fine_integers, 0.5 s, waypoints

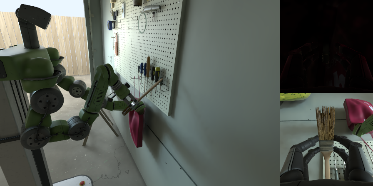R 491 -144 1085, 62 0 -79, 0 100 0, 32, tips 19 -24 146, 18 24 146, -18 25 146, -18 -25 146. L 646 147 686, 3 24 -97, -100 2 -3, 42, tips 18 29 147, 18 -29 146, -18 -29 147, -18 29 147. Camera 203 -857 1468, 39 84 -38, 91 -40 4
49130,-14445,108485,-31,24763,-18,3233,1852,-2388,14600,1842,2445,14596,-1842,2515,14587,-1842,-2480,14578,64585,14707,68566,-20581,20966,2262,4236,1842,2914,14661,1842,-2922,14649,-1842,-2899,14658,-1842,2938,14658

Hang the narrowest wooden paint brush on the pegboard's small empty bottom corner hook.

49119,-14430,108516,-31,24755,-16,1770,1801,-276,13794,1942,-653,13201,-1742,-683,13194,-1742,621,13277,64583,14980,69518,-20646,20848,2300,4272,1842,2896,14680,1842,-3006,14654,-1842,-2886,14646,-1842,2901,14660
